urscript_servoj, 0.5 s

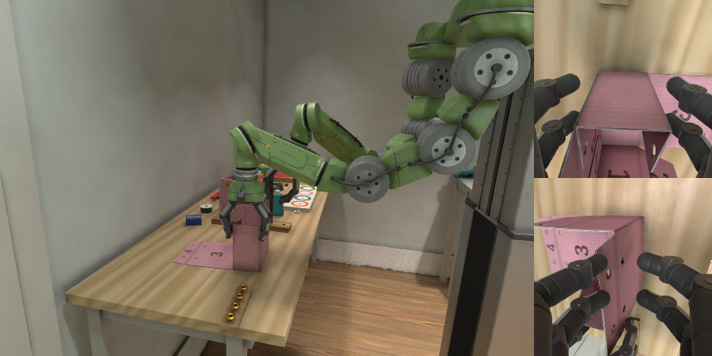R joints -28 -4 47 84 43 -138 -104, 517 -15 182, 34 0 -94, -94 1 -34, 24, tips 19 -20 147, 18 20 147, -18 20 146, -18 -20 147. L joints -9 19 30 61 56 -142 -114, 581 123 116, 0 0 -100, 100 2 0, 72, tips 18 44 146, 18 -44 147, -18 -45 146, -18 45 146. Torso joints 780. Base. Camera 403 958 487, 14 -96 -25, -99 -15 2
servoj([-0.4826, -0.0778, 0.8127, 1.4593, 0.7445, -2.4054, -1.8163]) # right
rq_move(207) # right
set_thumb([0.019, -0.020, 0.147]) # right
set_index([0.018, 0.020, 0.147]) # right
set_middle([-0.018, 0.020, 0.146]) # right
set_ring([-0.018, -0.020, 0.147]) # right
servoj([-0.1484, 0.3338, 0.5253, 1.0639, 0.9756, -2.4867, -1.9942]) # left
rq_move(109) # left
set_thumb([0.018, 0.044, 0.146]) # left
set_index([0.018, -0.044, 0.147]) # left
set_middle([-0.018, -0.045, 0.146]) # left
set_ring([-0.018, 0.045, 0.146]) # left
set_torso([0.780])
set_base([0.000, 0.000, 0.0000])

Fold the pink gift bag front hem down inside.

servoj([-0.4554, -0.0010, 0.7459, 1.4105, 0.7019, -2.3248, -1.8962]) # right
set_ring([-0.018, -0.019, 0.147]) # right
servoj([-0.1487, 0.3359, 0.5202, 1.0648, 0.9697, -2.4806, -1.9991]) # left
set_middle([-0.018, -0.032, 0.146]) # left
set_ring([-0.018, 0.032, 0.146]) # left
set_base([0.000, 0.000, -0.0002])
